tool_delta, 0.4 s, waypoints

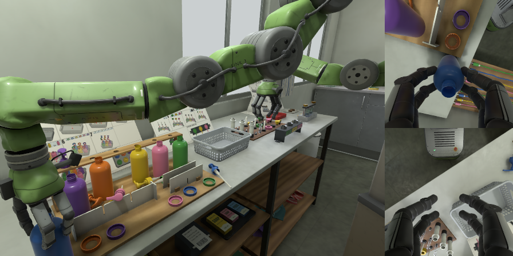R 326 237 906, 0 100 0, -97 0 -23, 41, tips 18 -29 147, 18 28 147, -18 28 147, -18 -28 147. L -288 323 334, 0 100 0, 86 0 -51, 42, tips 19 29 146, 18 -29 146, -18 -29 146, -18 29 146. Base. Camera 1276, 0 31 95, 100 0 0

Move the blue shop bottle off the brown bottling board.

R500500500500500500501t500500501i500500500m500500500r500500500 L498499501500500500485t499485496i502522494m502522494r502479494 B500500500
